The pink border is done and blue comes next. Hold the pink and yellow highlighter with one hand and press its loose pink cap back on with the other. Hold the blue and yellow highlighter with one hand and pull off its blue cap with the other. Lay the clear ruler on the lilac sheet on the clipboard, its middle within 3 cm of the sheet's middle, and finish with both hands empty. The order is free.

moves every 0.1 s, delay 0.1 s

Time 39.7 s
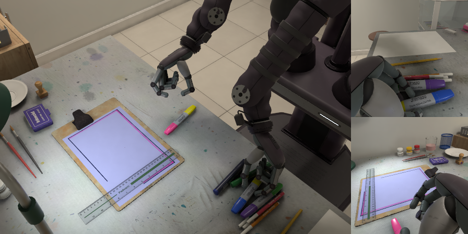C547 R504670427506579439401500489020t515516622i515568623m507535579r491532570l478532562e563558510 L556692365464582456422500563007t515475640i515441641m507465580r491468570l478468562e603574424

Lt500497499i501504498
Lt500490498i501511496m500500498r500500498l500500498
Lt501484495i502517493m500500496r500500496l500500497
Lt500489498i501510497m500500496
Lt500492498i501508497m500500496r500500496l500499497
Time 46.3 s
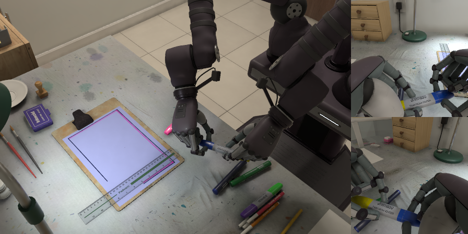C547 R527681390549584478460500409005t516526621i516556623m507535573r491533563l478533557e525589505 L540677384447582522540501592006t516474639i515442641m507463566r491463557l477465552e629559413

Rm500500496r500501497l499501497
hold
Ri506472480m500501497r500501497l500501498 Lt501494499i501506498
Lt500498500i500502500
Rm500502498r500502498l500501498 Lt500501500i500499500
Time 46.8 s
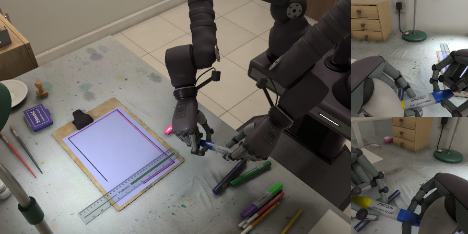C547 R527681390549584478460500409005t516526621i517557623m507536567r491535558l478534553e525589505 L540677384447582522540501592007t516474640i515442641m507463566r491463557l477465552e629559414

Lt500503500i500497500
L500499500
hold
hold
L501501501
L501502501
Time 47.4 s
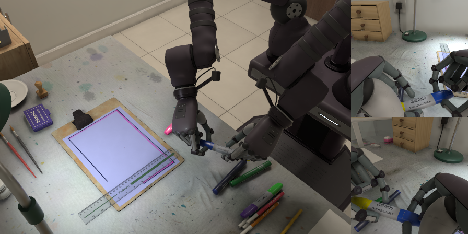C547 R527681390549584478460500409006t515526621i517557623m507537566r491537558l477535552e525589505 L540677384447582522540501592012t516478640i515439641m507463566r491463557l477465552e629559414

hold
L501501500
hold
hold
hold
